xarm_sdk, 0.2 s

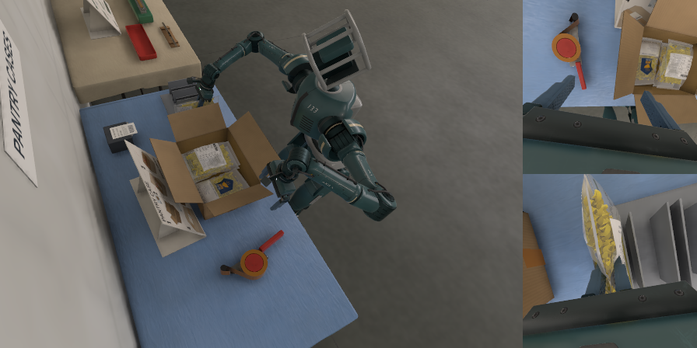R 496 -377 125, 38 5 -93, 10 -99 -1, 14. L 403 338 360, 26 -17 -95, 1 -98 17, 110. Base. Camera 706 829 1240, -28 -52 -81, -94 33 11
right.set_servo_cartesian([495.9, -376.6, 124.9, -179.5, -22.3, 5.8])
right.set_gripper_position(109)
left.set_servo_cartesian([403.4, 338.2, 359.8, 169.6, -14.5, 3.0])
left.set_gripper_position(850)
base.move(0.0, 0.0, 0.0)

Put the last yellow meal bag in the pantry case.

right.set_servo_cartesian([495.4, -376.4, 141.0, -179.5, -22.4, 5.8])
right.set_gripper_position(74)
left.set_servo_cartesian([403.0, 338.3, 360.0, 169.6, -14.5, 3.0])
base.move(0.0, 0.1, 0.0)
